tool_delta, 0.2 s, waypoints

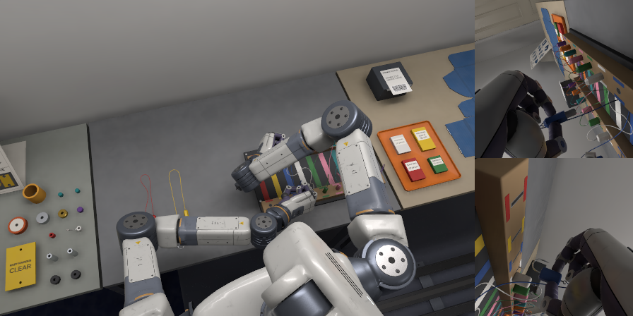R 170 1046 573, 89 39 25, -27 -1 96, 5, tips 18 32 107, 18 59 108, 7 45 67, -10 42 59, -22 41 54. L 190 1005 417, 8 40 91, -100 3 8, 2, tips 18 -34 106, 18 -58 107, 7 -45 63, -10 -42 56, -22 -42 51. Base. Camera 1936, 0 89 45, 100 0 0

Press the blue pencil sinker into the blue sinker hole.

R511499504500500500497t500501499i500497499m500500500r500500500l500500500 L503493506502493501498t500495498i501505497m500501501r500500500l500500500 B500500500
